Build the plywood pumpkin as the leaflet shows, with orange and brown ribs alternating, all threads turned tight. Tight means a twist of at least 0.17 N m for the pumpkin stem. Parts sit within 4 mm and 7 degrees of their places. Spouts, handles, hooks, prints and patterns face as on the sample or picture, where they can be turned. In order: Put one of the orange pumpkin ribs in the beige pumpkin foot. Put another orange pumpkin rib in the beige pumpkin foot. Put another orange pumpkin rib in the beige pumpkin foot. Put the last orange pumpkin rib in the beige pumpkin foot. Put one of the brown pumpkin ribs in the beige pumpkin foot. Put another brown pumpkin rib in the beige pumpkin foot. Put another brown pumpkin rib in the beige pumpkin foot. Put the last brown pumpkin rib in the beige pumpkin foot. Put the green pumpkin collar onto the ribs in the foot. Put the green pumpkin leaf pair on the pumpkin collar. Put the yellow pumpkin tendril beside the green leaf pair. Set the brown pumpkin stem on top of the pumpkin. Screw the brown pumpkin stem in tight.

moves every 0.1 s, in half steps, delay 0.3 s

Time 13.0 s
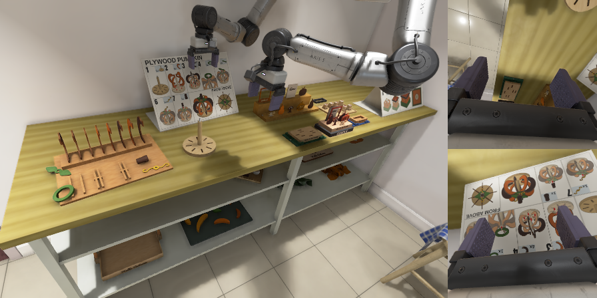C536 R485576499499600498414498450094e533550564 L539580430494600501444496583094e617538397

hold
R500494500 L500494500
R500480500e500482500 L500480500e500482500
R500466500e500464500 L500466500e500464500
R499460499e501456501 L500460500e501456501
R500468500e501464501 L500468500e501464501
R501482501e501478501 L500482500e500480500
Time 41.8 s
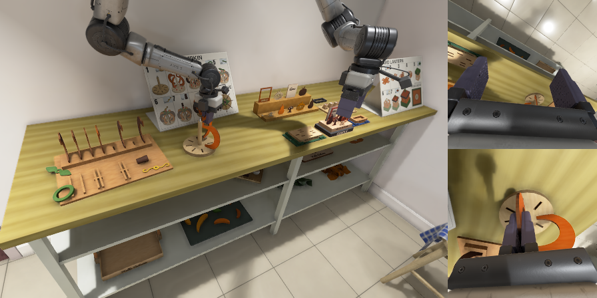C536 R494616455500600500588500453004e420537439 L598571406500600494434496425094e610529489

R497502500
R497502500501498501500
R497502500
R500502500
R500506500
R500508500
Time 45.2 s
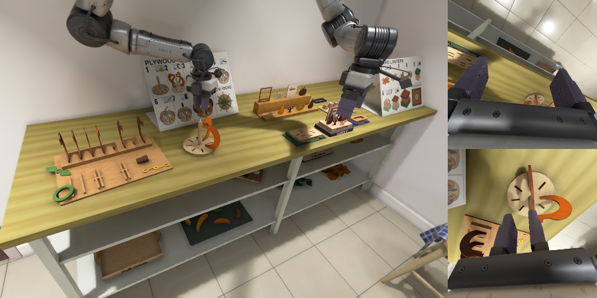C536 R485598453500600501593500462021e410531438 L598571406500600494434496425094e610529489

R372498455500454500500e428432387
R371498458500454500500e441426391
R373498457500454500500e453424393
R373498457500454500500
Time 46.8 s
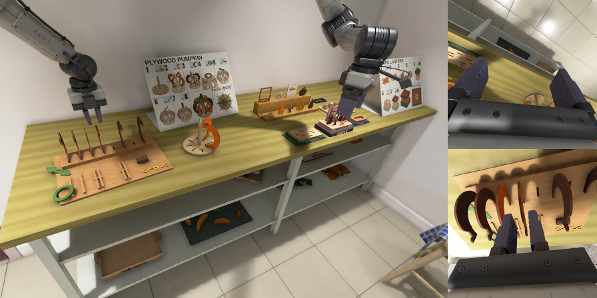C536 R401604424500600500584500555021e378492380 L598571406500600494434496425094e610529489

hold
hold
R501514501
R501528501
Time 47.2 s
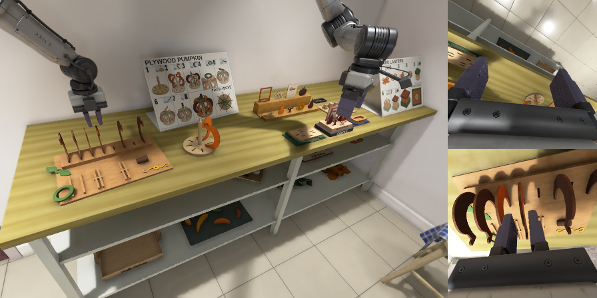C536 R401606424500600500584500555021e379493381 L598571406500600494434496425094e610529489

R501540501
R500544500
R500538500
R500528500500500503500
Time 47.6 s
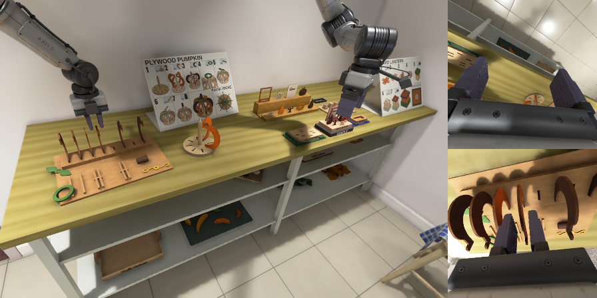C536 R401610424500600500584500554021e379495383 L598571406500600494434496425094e610529489

R500514500
hold
hold
hold
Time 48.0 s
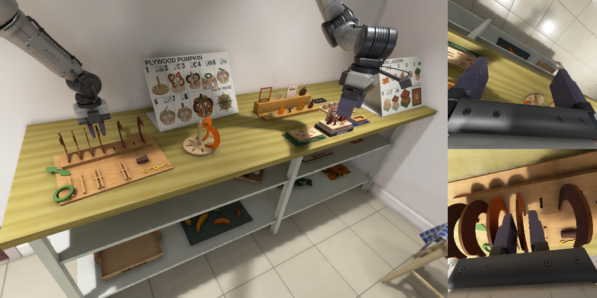C536 R401617424499600500584501554021e380501387 L598571406500600494434496425094e610529489

hold
R500500500500500500479
hold
hold
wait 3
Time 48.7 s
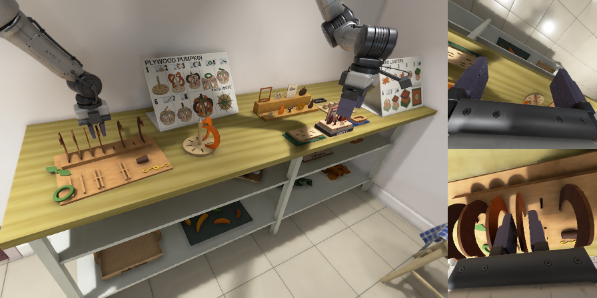C536 R401617424499600500584501555021e381501387 L598571406500600494434496425094e610529489

R500488500
R500468500
R500440500
R501416499e488446457
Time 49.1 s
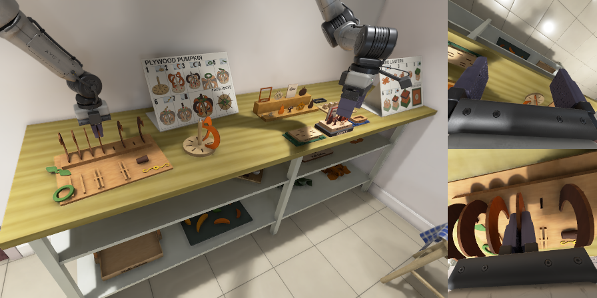C536 R401617424499600500584501555004e381501387 L598571406500600494434496425094e610529489

R514400501503490506500e495446445
R534394501506472516500e507458439
R554406502514454527500
R571428503523438533500
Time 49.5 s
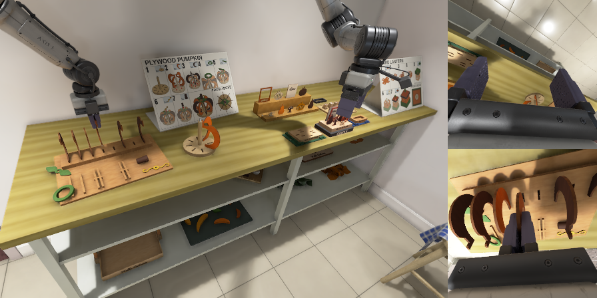C536 R401605424499600500584501555004e378493381 L598571406500600494434496425094e610529489

R583448505533428532500
R595464508543424526500
R604482507548424510500
R612500506546426488500
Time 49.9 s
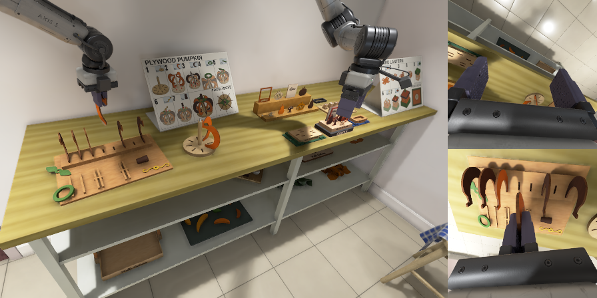C536 R411586424481598506563507578004e381489371 L598571406500600494434496425094e610529489

R613516505537428466500
R608532502525430450500
R603544500511430444500
R596554498498430445500
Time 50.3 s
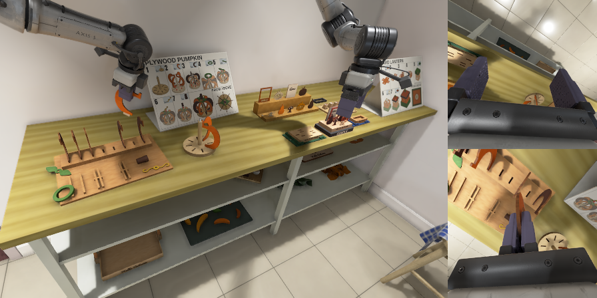C536 R433581425466592521512482598004e390505370 L598571406501600494434496425094e610529489

R596562498489426453500
R595568497480420467500
R591570501475426482500
R582570509479444495500
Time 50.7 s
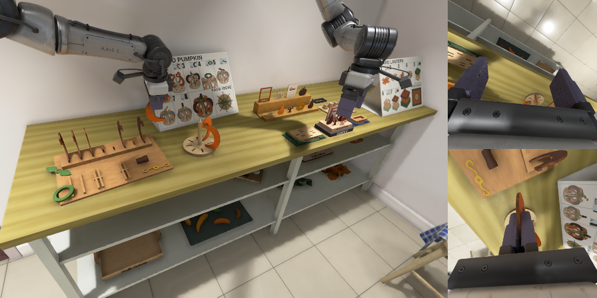C536 R453588426488597520460477589004e398516370 L598571406501600494434496425094e610529489

R566564518486464502500
R544550524e558544525
R522536524e535526520
R505524512
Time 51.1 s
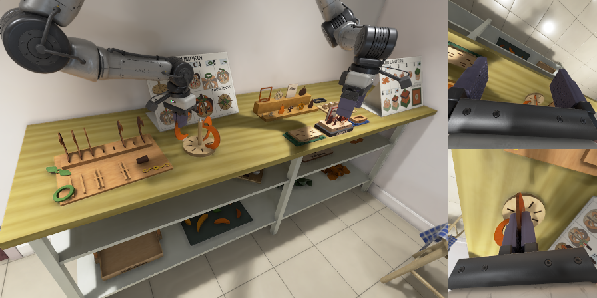C536 R474605426501600502415500552004e414532375 L598571406501600494434496425094e610529489

R498516504
R499512499
R500508500
hold
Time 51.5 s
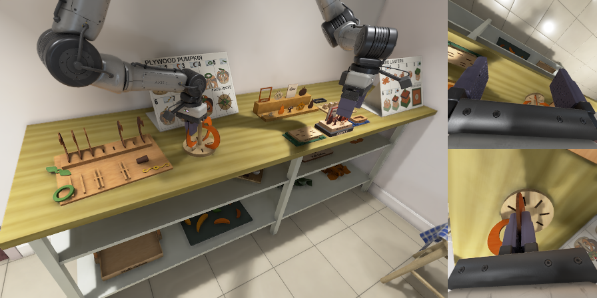C536 R481613430500600499411500546004e423539380 L598571406500600494434496425094e610529489

hold
R500500500
hold
hold
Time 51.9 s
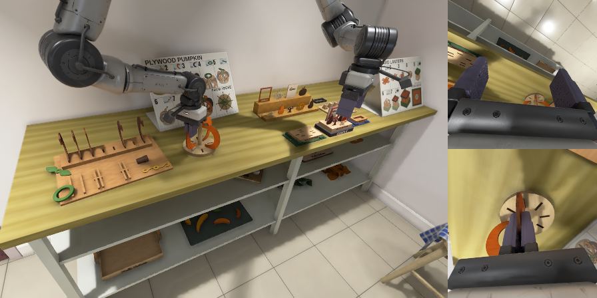C536 R480616430500600500411500546004e423539380 L598571406500600494434496425094e610529489

R501502501501498501500
R503504503
R503506503
R501508501
R500510500
R500512500
R500512500
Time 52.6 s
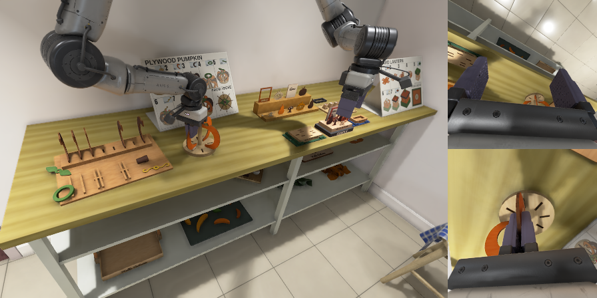C536 R481617431500600500411500546004e424540381 L598571406500600494434496425094e610529489

R500510500
R500510500
R500508500
R499510499
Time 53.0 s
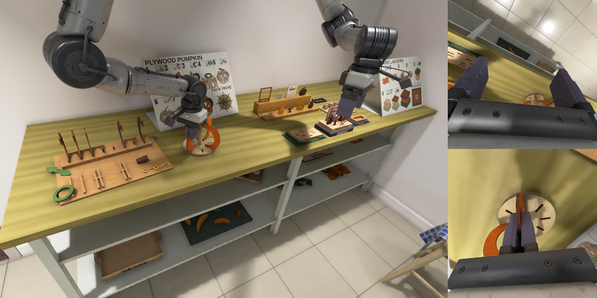C536 R481618431500600500411499546004e425540381 L598571406500600494434496425094e610529489

hold
hold
R500500500
hold
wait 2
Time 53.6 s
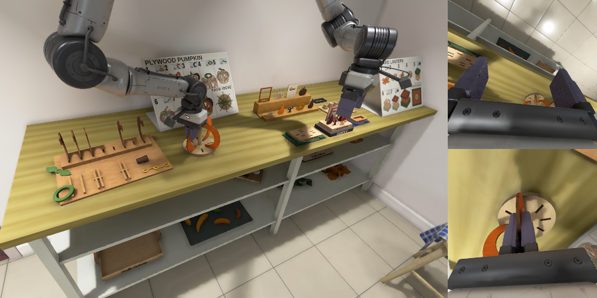C536 R481619431500600500411500546004e425540381 L598571406500600494434496425094e610529489

R500500500500500500517
hold
hold
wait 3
R500490500
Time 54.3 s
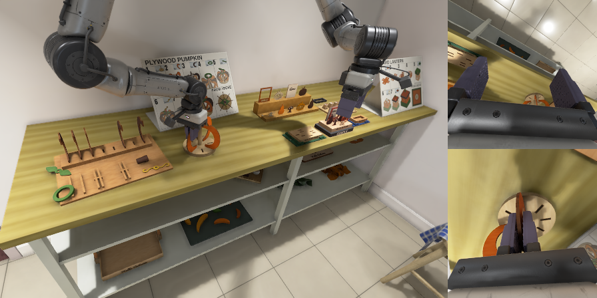C536 R481619431500600500411500546007e425540381 L598571406500600494434496425094e610529489

R500468500
R496440498
R487412498499506501500
R469404496499520501500
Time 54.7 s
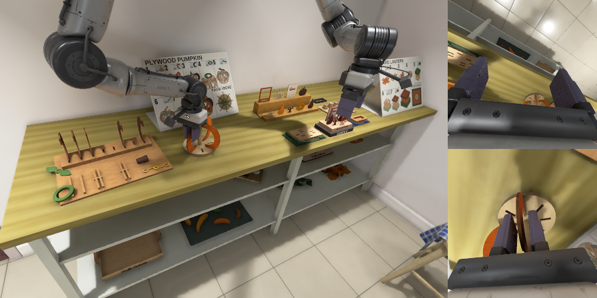C536 R481618431500600500411500546021e425540381 L598571406500600494434496425094e610529489

R435416492500546500500
R400438486500572500500
R375460482500590500500
R369474482499596499500e394394489
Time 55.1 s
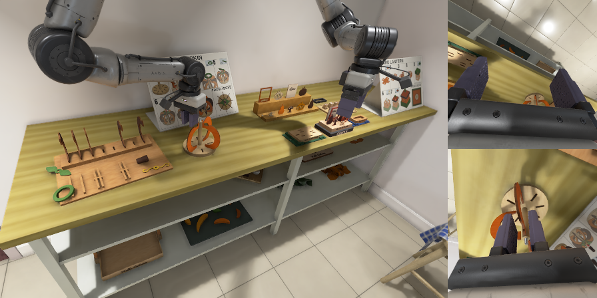C536 R478602430499600500414499551021e418536379 L598571406500600494434496425094e610529489

R366480482499598499500e411390484
R366490482500600500500e429392482
R365504483500600500500e446402482
R368518483499600501500
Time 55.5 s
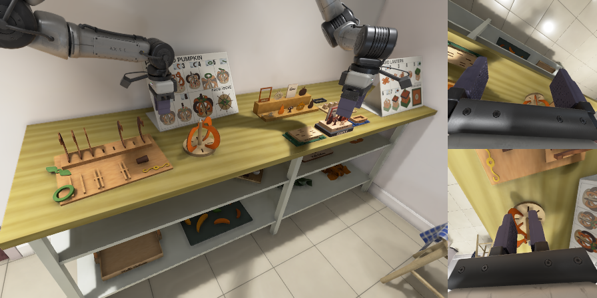C536 R454592427500600500459500591021e395517378 L598571406500600494434496425094e610529489

R369528482500602500500
R372532482500596500500
R376532484500584500500
R393532487500564500500e491480502
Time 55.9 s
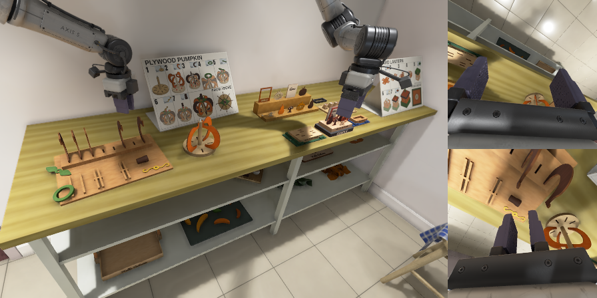C536 R425592423500600500531500595021e383496374 L598571406500600494434496425094e610529489

R424532491500538500500
R458532493500516500500
R482524498
R496518498
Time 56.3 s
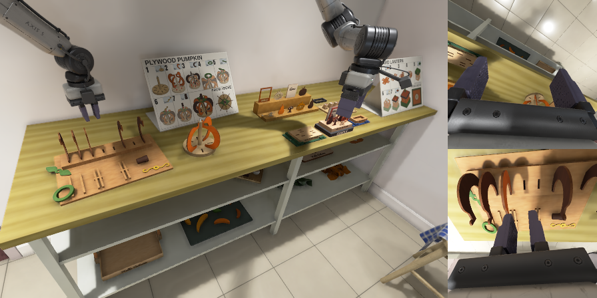C536 R399599420500600500580500560021e379488375 L598571406500600494434496425094e610529489

R501512499
R501508501
hold
hold
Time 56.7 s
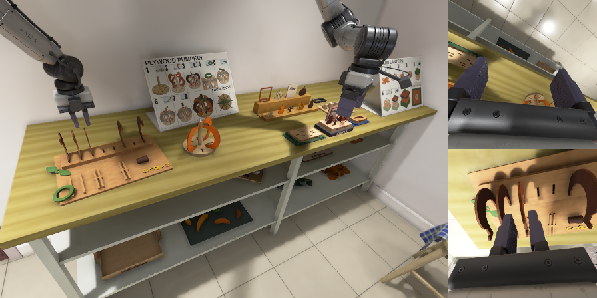C536 R393605419501600500584499555021e378489377 L598571406500600494434496425094e610529489

R500500500
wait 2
R500514500
R500528500499500501500
R503540500
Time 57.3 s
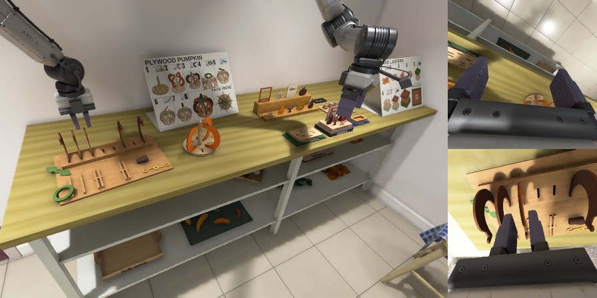C536 R393606419500600500584500555021e378490378 L598571406500600494434496425094e610529489

R501544499e509534516
R500538500
R500528500
R499514501
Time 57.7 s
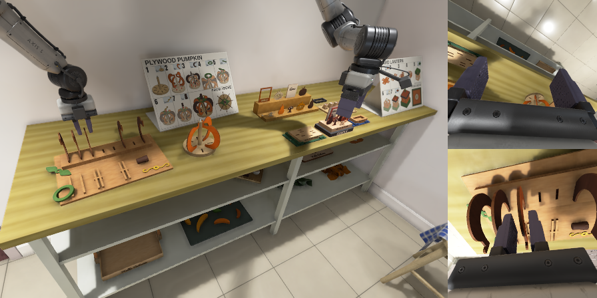C536 R393612419500600499584500555021e379494381 L598571406500600494434496425094e610529489

hold
hold
R500500500500500500479
hold
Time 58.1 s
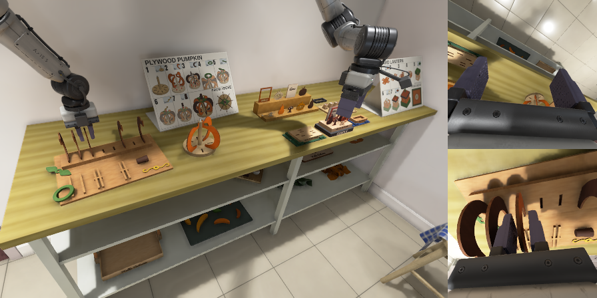C536 R393617419500600500584500555021e380499383 L598571406500600494434496425094e610529489

hold
hold
hold
hold
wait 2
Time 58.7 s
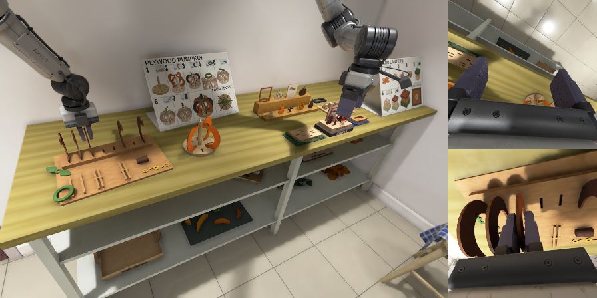C536 R393617419500600500584500555011e380499383 L598571406500600494434496425094e610529489

R500496500
R500476500
R500452500501500501500
R510424505501498504500
R524406511501496510500
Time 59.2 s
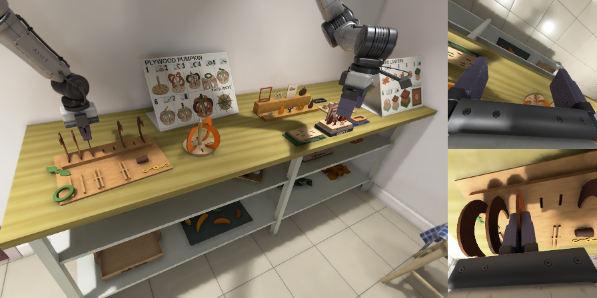C536 R393617419500600499584500555004e380498383 L598571406500600494434496425094e610529489

R546402523507492526500
R567406534515486540500
R583414546526482546500
R593426553535480541500e522556504
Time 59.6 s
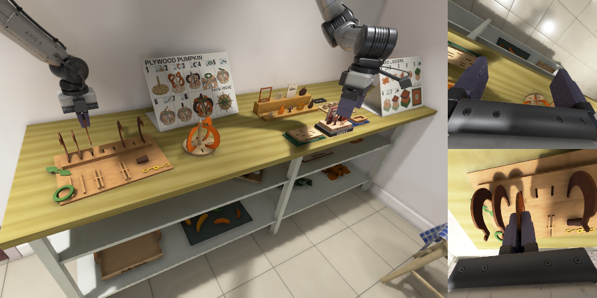C536 R395605420497600500583502555004e379490376 L598571406500600494434496425094e610529489

R605444558540482520500
R618466557538484497500
R621498557535486479500
R622526556528488466500
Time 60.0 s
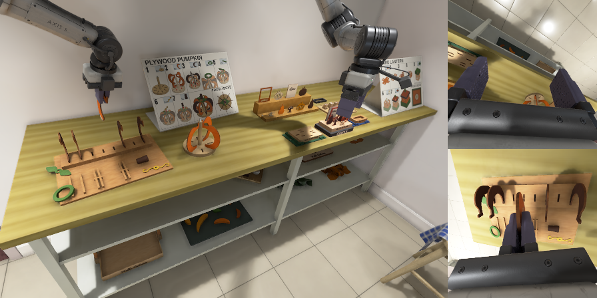C536 R412584429466593514573516567004e382494373 L598571406500600494434496425094e610529489

R617552550513488458500
R610570543493486454500
R603582538471482459500
R596584531456482467500
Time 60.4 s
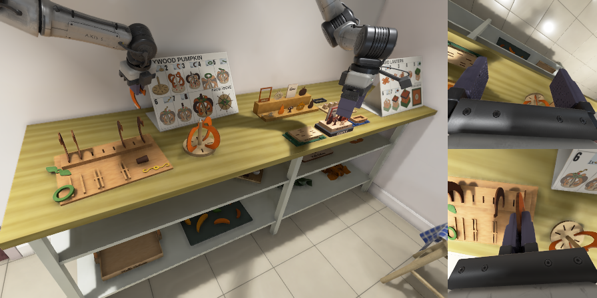C536 R437582441474590534565490576004e388510380 L598571406501600494434496425094e610529489

R590580523457486483500e566574586
R582574512466490493500
R567560498482494498500
R544546492
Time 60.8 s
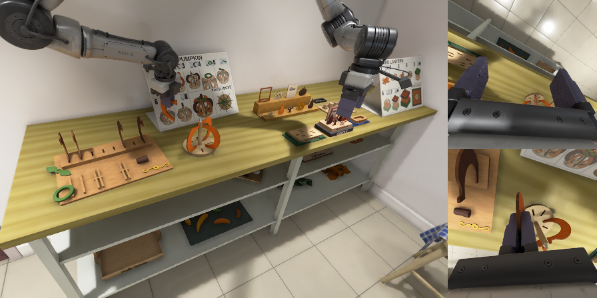C536 R459599449498599516551487585004e398526397 L598571406500600494434496425094e610529489

R520530489499500501500
R506520495
R499512501
R499508501
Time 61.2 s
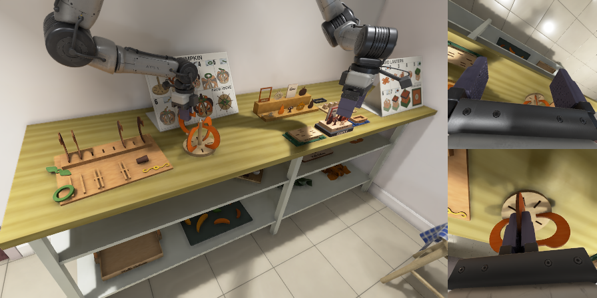C536 R474612450500600500546500589004e410537407 L598571406501600494434496425094e610529489

R500504500
R500502500
hold
hold
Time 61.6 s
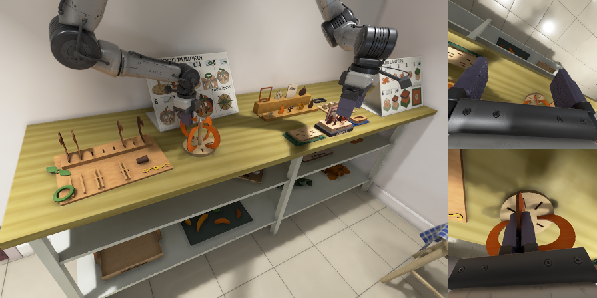C536 R474615450500600500546500589004e412538407 L598571406500600494434496425094e610529489

R500502500
R501504499
R501508499501500499500
R501510499
R500512500
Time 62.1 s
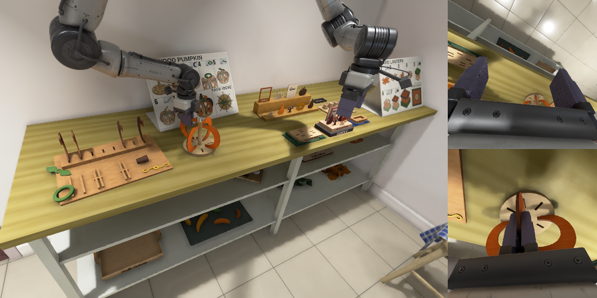C536 R474616449500600500546500589004e412538407 L598571406500600494434496425094e610529489

R500512500
R500512500
R500510500
R499510501
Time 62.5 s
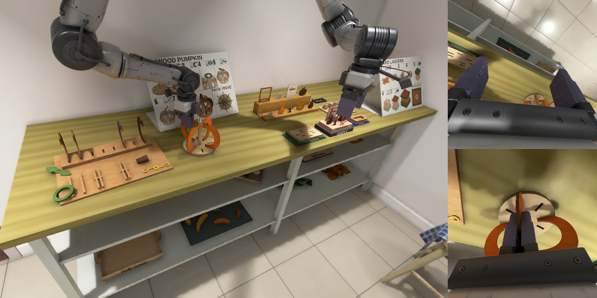C536 R475618449501600500546499589004e413538407 L598571406500600494434496425094e610529489

R499508501
R497510500
hold
hold
R500500500
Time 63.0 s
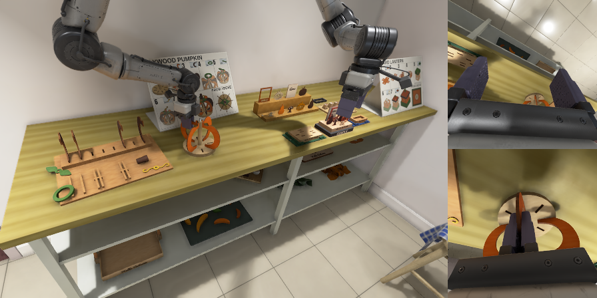C536 R475619449501600500546499589004e413538408 L598571406500600494434496425094e610529489

hold
hold
hold
R500500500500500500517
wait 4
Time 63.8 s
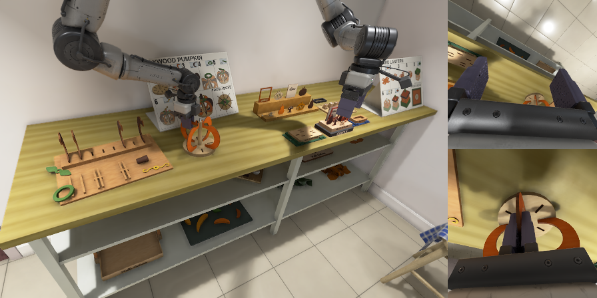C536 R475619449501600500546499589004e413539407 L598571406500600494434496425094e610529489

hold
R500492500
R500474500
R497452500
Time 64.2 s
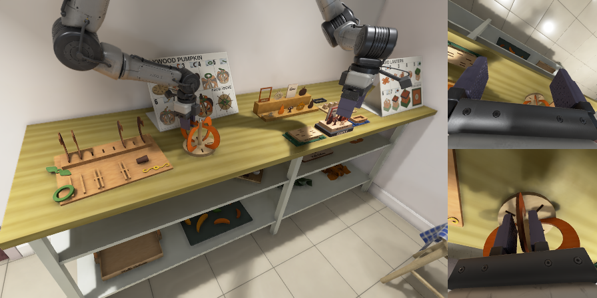C536 R475619449501600500546499589021e413539407 L598571406500600494434496425094e610529489

R494430500
R485420498
R466430496e461472481
R442450493501506501500
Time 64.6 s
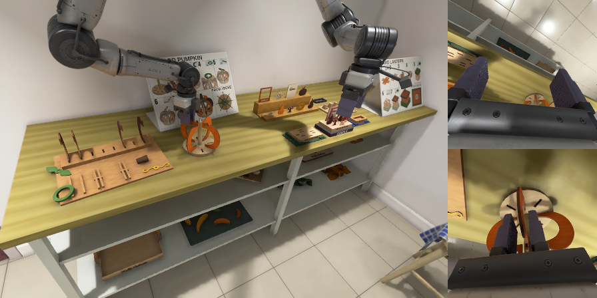C536 R475612449501600500546499589021e411537407 L598571406500600494434496425094e610529489

R415474491508524503500
R394494489513540505500
R383506485507548507500
R387510484497550506500
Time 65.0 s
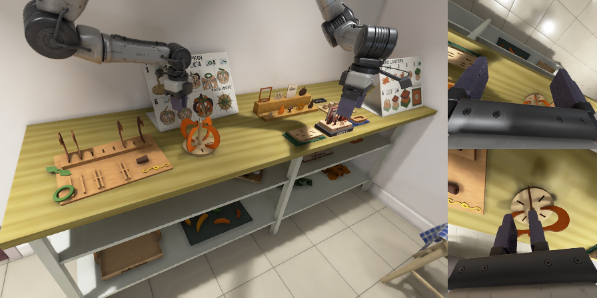C536 R468599448500600501547499588021e402531404 L598571406500600494434496425094e610529489

R400508486490546501500e451436491
R417510487489534497500
R444518489492518497500
R468522494
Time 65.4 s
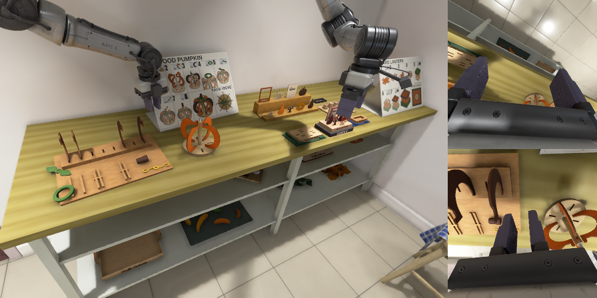C536 R442600445498600505577499564021e388516399 L598571406500600494434496425094e610529489

R489520500
R497516500500500500500
R500512500
R500508500
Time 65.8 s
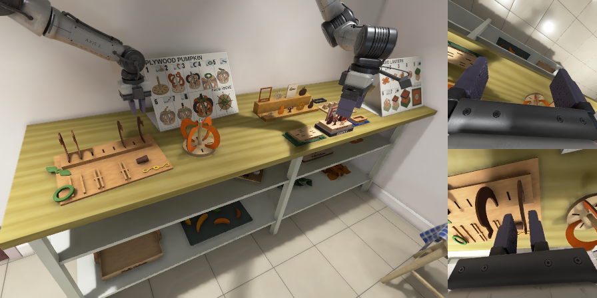C536 R431603443500600500584500555021e383508398 L598571406500600494434496425094e610529489

hold
hold
R500502500
hold
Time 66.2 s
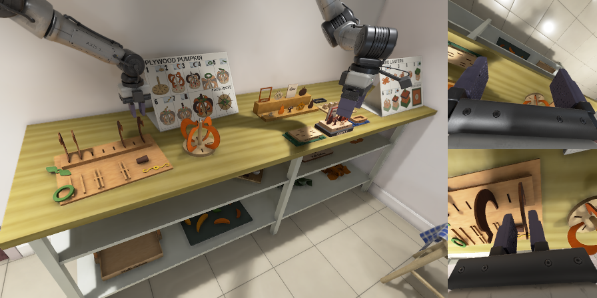C536 R431606443500600500584500555021e383509399 L598571406500600494434496425094e610529489

hold
hold
R501512499
R501526499
R501540499
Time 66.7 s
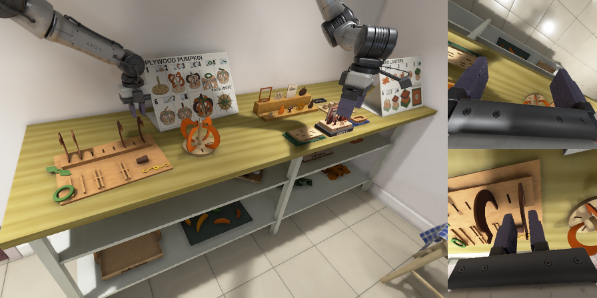C536 R431606443500600500584500555021e383510399 L598571406500600494434496425094e610529489

R501544499
R501538499500502500500
R501528499
R499514501
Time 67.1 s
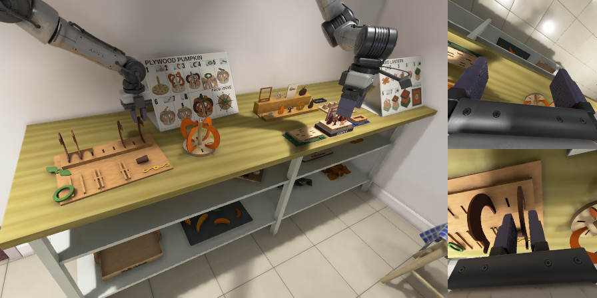C536 R431611443500600500584500555021e385512401 L598571406500600494434496425094e610529489

R499504501
hold
hold
R500500500500500500479
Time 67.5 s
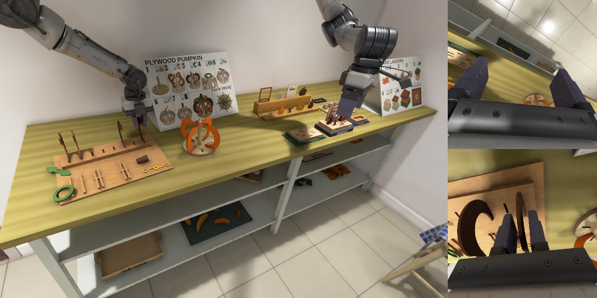C536 R431617443500600500584500554021e387515403 L598571406500600494434496425094e610529489

hold
hold
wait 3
R503488500
R506466500e492488486
